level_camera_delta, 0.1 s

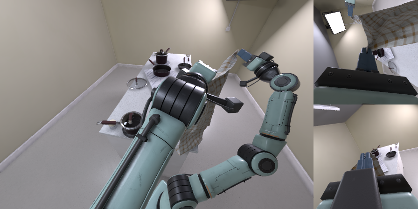R 421 174 545, -23 -17 96, 92 27 27, 2. L 140 169 303, 48 26 84, -40 91 -6, 2. Camera 1623, 0 69 72, 100 0 0

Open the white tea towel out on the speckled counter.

R464518539495496496501 L466519540502495503502
